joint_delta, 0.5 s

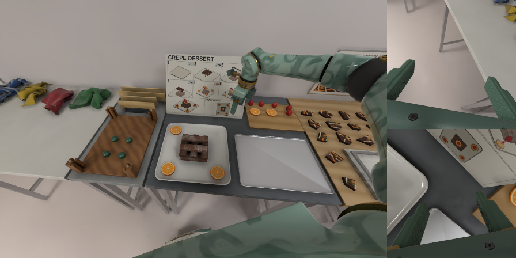R joints 96 49 -105 79 -112 88 -33, 549 -341 122, 5 3 -100, 59 -81 1, 69. L joints 118 129 -74 126 101 -101 -119, 240 641 372, 58 50 -65, 65 -76 -1, 102. Torso joints 377. Base. Head -15 50. Camera 127 -20 549, 62 -17 -77, -26 -97 0

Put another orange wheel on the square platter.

R447556552323521433654501 L499500500500500500501500 B500500500
